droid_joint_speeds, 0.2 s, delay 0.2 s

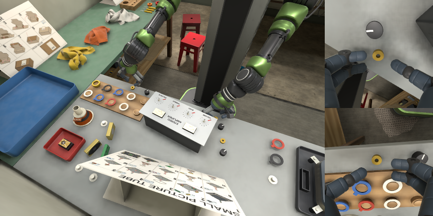R joints 6 -3 69 -44 -62 -84, 411 -316 43, 0 0 -100, -16 99 0, 38, tips 0 -28 129, 12 27 130, -12 27 130. L joints -7 -13 75 44 -38 108, 369 143 25, 0 0 -100, 65 -76 0, 38, tips 0 28 130, 12 -27 131, -12 -27 131. Torso joints 834. Base. Camera 853 185 703, -48 -34 -81, -54 84 -4

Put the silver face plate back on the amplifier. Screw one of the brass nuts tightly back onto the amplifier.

[0.00, 0.02, -0.05, -0.01, 0.02, 0.03, 0.70, 0.000, 0.000, 0.000, 0.000, 0.000, 0.000, 0.000, 0.000, 0.000, 0.00, 0.00, 0.00, 0.00, 0.00, 0.00, 0.70, 0.000, 0.000, 0.000, 0.000, 0.000, 0.000, 0.000, 0.000, 0.000, 0.000, 0.000, 0.000, 0.00]
